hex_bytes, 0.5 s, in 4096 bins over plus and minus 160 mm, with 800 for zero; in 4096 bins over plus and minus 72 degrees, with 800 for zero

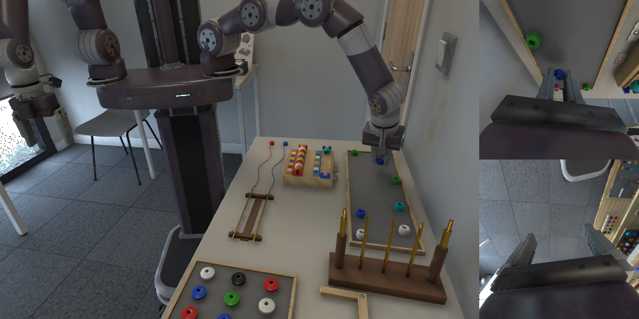R -534 316 738, 0 100 0, 100 0 -3, 94. L 376 465 775, 20 93 31, -83 0 55, 21. Base. Camera 519, -4 49 87, 100 8 0

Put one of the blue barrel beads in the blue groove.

8057FE7FF8008008000007E4B3064C7E7AE373BCFA800800800
